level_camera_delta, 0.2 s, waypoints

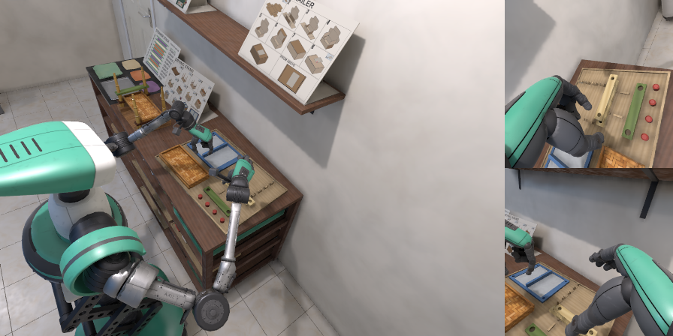R 22 799 742, -29 77 58, 47 -41 78, 96, tips 15 -12 123, 21 106 124, 4 106 125, -13 107 122, -28 104 102. L -113 878 906, -1 100 -2, -100 -1 3, 24, tips 15 -19 124, 15 -74 126, 6 -43 74, -10 -40 66, -21 -39 60. Base. Camera 1191, 9 72 69, 99 -12 0

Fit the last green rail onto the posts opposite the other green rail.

R500500500t500500500i500500500m500500500r500500500l500500500 L545558478501450500499t499501500i500500500m500500500r500500500l500500499 B500500500
